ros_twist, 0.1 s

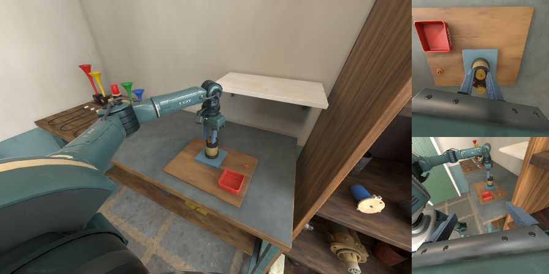R 384 -227 356, 13 89 -43, 99 -11 7, 110. L 549 324 143, 0 1 -100, 16 99 0, 27. Base. Head 34 36. Camera 102 48 535, 67 45 -59, 55 -83 0

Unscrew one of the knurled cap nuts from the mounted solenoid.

right_twist: {linear: {x: 0.000, y: 0.000, z: 0.000}, angular: {x: 0.00, y: 0.00, z: 0.00}}
right_gripper: {position: 0.110}
left_twist: {linear: {x: 0.000, y: 0.000, z: 0.000}, angular: {x: -0.01, y: 0.00, z: 0.04}}
left_gripper: {position: 0.000}
cmd_vel: {linear: {x: 0.000, y: 0.000}, angular: {z: 0.00}}
head: {pan: 0.00, tilt: 0.00}
